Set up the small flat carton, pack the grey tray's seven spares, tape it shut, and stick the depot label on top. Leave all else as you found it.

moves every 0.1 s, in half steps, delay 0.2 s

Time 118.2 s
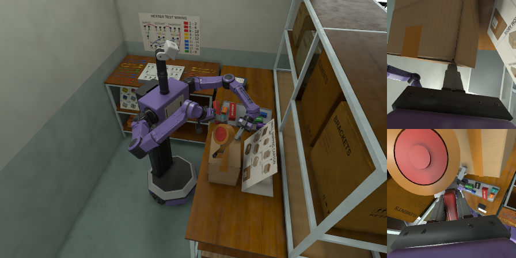C546 R533711470572564526431565531026e428722437 L564764486444546431577499436000e563735601

R450606384467474525500
R456614390467476525500
R460622396468478523500e475540491
R465628400470480524500
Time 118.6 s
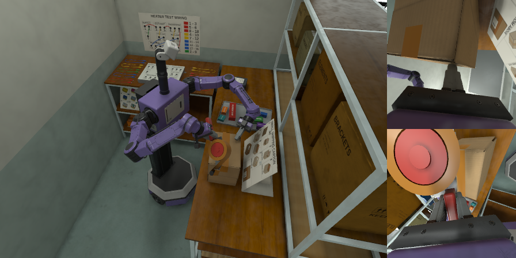C546 R524724452559577525420559509026e422727435 L564764486444546431577499436000e563735601

R471632407470482524500
R477636412470484524500
R483638419470484524500
R490642424469486526500e503538497
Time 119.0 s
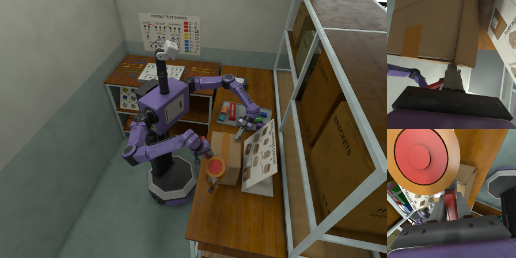C546 R518744436547587518413549492026e418733434 L564764486444546431577499436000e563735601

R494642428469486526500e514536497
R501646433468488528500e529540498
R508646436470488528500
R516646439469488530500
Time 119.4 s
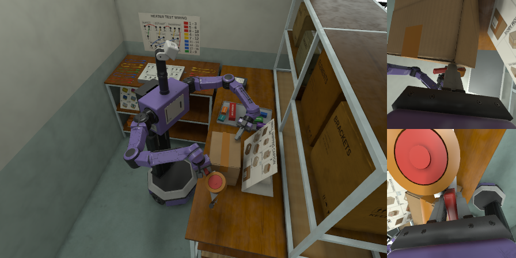C546 R516766425533594508409534478026e419738433 L564764486444546431577499436000e563735601

R519646441469488532500
R521642437469488532500e565540511
R520634434470490528500e569540512
R513614429479494519500e554542512
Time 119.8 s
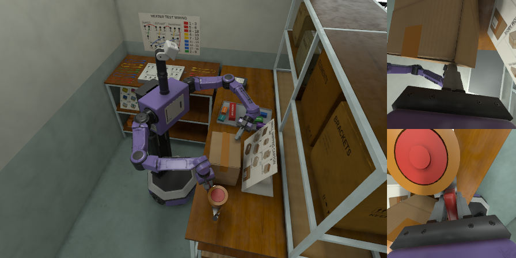C546 R518789415516599495406514468026e426743434 L564764486444546431577499436000e563735601

R508596431
R503578449492500503500
R503566468
R504550486
